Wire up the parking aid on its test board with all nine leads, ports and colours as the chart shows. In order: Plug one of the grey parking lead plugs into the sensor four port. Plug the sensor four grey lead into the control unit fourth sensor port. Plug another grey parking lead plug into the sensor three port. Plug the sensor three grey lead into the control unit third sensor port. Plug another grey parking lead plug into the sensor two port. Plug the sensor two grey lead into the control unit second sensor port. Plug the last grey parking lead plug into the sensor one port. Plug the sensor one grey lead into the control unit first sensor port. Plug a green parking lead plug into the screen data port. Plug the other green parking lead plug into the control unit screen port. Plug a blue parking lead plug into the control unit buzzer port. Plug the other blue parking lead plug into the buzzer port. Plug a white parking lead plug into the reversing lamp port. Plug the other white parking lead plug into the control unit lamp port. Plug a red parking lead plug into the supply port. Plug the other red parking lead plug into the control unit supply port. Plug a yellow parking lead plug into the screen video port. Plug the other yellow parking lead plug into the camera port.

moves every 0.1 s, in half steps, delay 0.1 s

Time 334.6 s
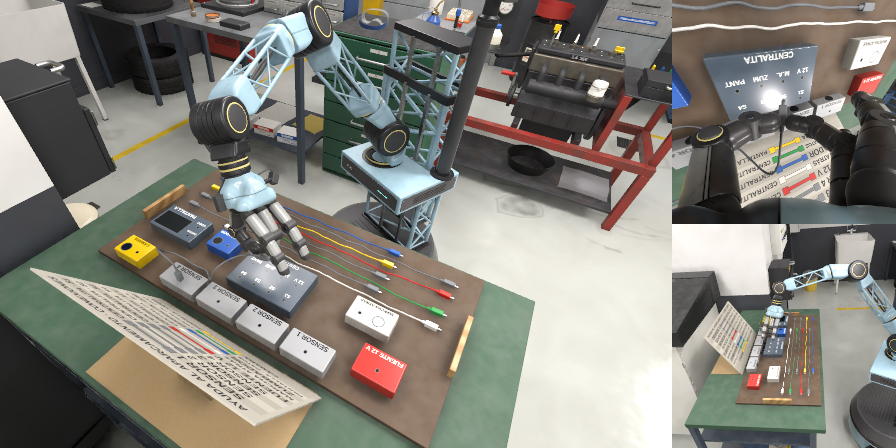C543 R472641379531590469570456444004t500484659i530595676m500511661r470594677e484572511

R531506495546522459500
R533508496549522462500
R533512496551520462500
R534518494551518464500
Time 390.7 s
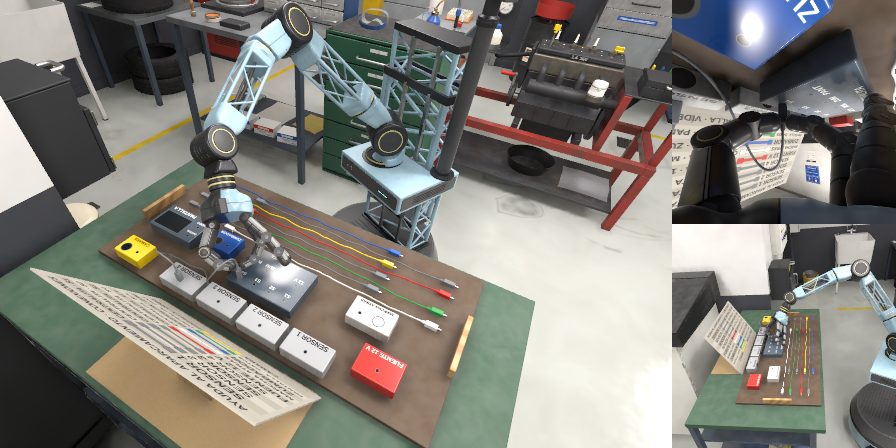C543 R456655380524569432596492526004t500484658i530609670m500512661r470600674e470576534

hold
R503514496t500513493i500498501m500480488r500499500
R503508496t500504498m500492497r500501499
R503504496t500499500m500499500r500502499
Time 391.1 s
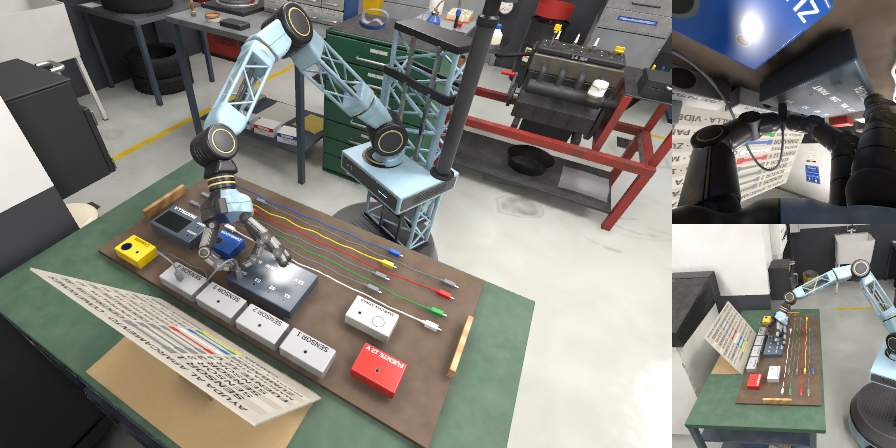C543 R456655379524569432596492526005t500484658i530609669m500512661r470598675e470576534

R503502496i500498501m500501500
R502498500t500499500
R498482512t500498500i500498501m500502500e521476506
R491460527t500496500m500504500e543456510
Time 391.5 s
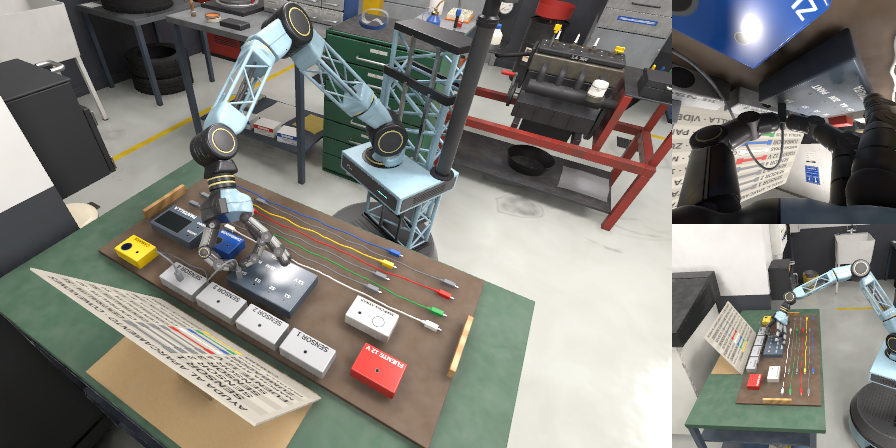C543 R456654380524569432596492527007t500482658i530608670m500513661r470600674e472575534

R487436540t500493500i500506497m500508500r500508495e562442515
R484428544t500493500i500511492m500509500r500516490e571442515
R487432536t500496500i500513490r500516490e564450507
R491446527i500510492r500514490e548464502
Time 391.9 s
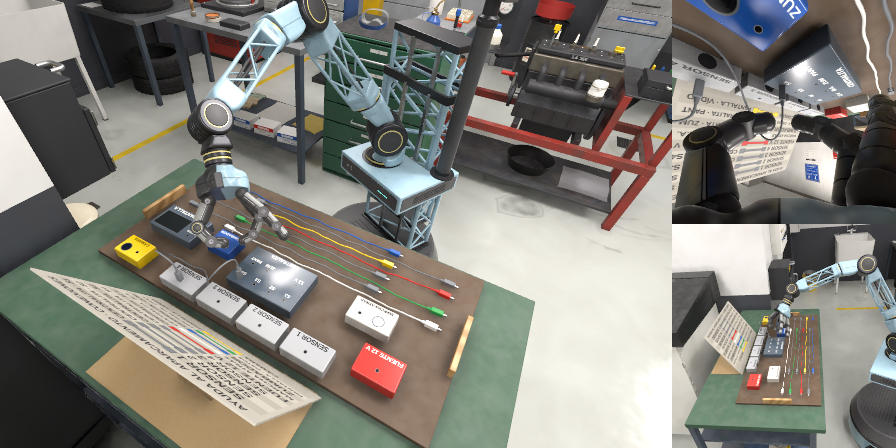C543 R453640388524569432596493526022t500476658i530617663m500522661r470613666e485563537

R494472513i500507494m500501499r500510492e526482501
R497490506r500507494
Ri500502498
Rr500502498
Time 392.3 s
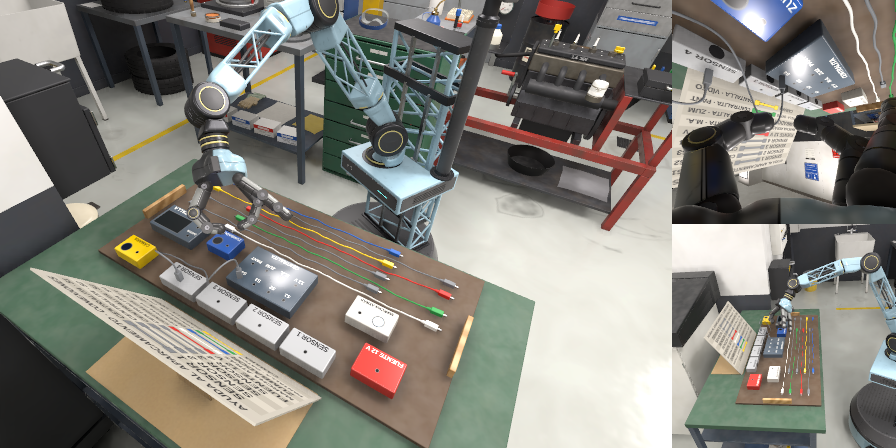C543 R453637390524569432596493527024t500475658i530624658m500522660r470623658e488561537

Ri500501499 B499500500
Rr500501499 B491500500
B477500500
B461500500
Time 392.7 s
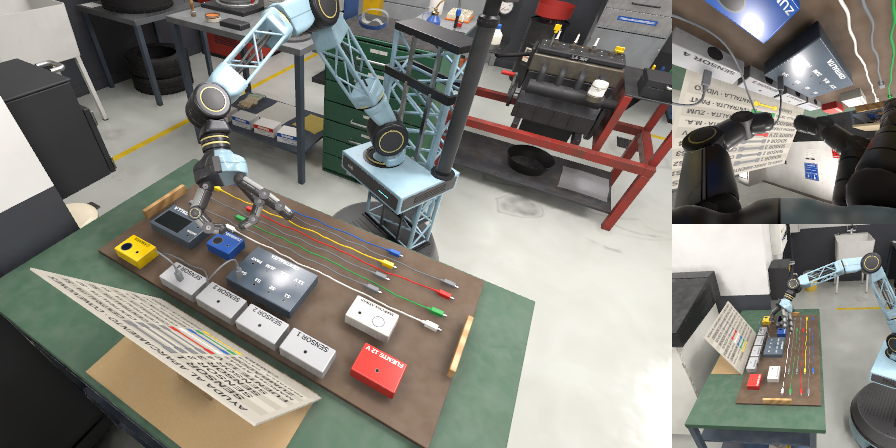C543 R456637392524569432596493527024t500475658i530624657m500522660r470624657e492561539

B450500500
B444500500
B443500500
B448500500
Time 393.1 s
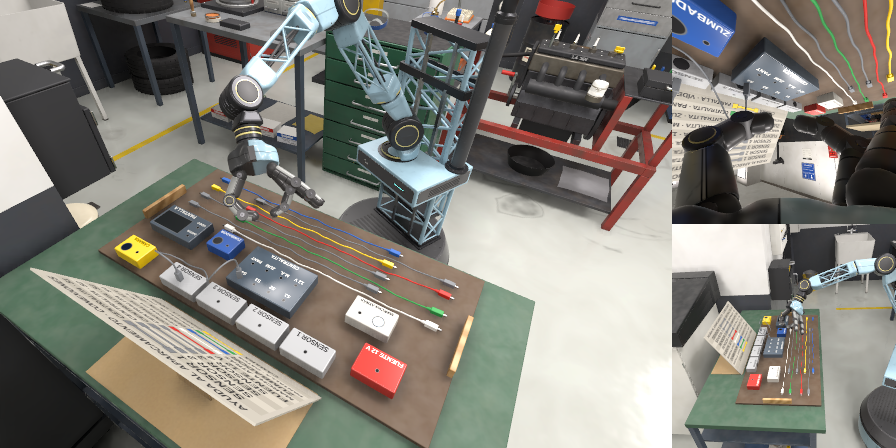C543 R474637405524569432596493527024t500475658i530624657m500522660r470624657e510561552

B459500499
B474500499
hold
hold
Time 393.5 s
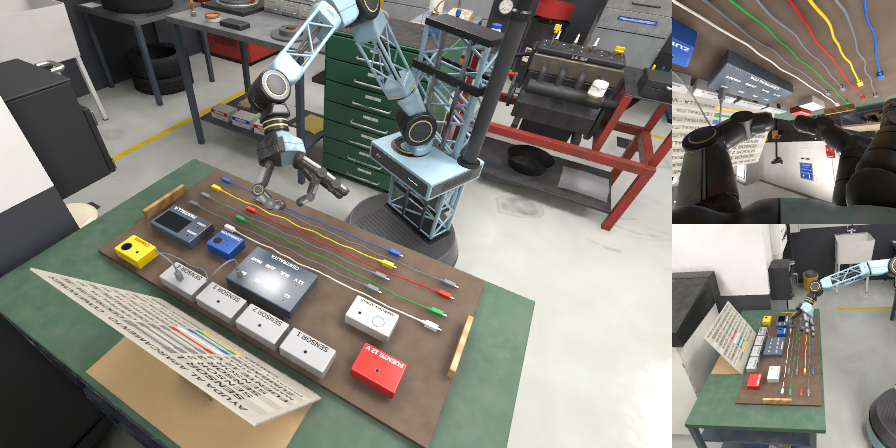C543 R483636412524569432596493526024t500475658i530625657m500522660r470624657e519561558

hold
hold
hold
hold
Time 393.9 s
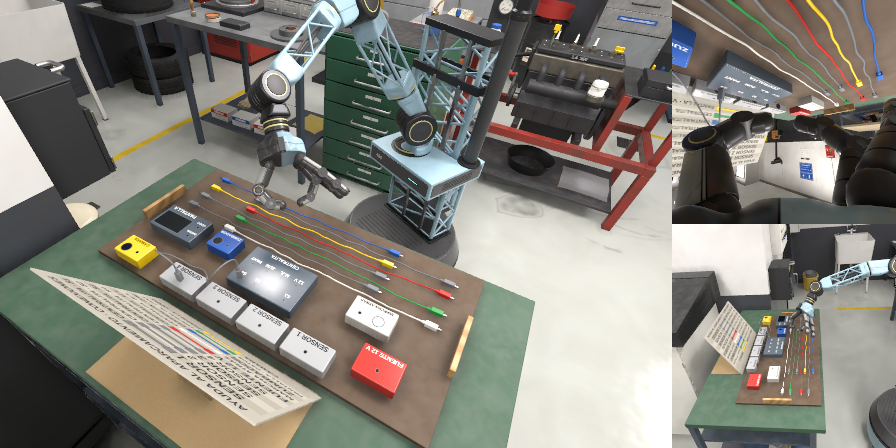C543 R483637412524569432596493526024t500475658i530625657m500522660r470624657e519561559

R519492495504508491500
R541484489507516481500
R560480482513524472500
R567480479516528464500
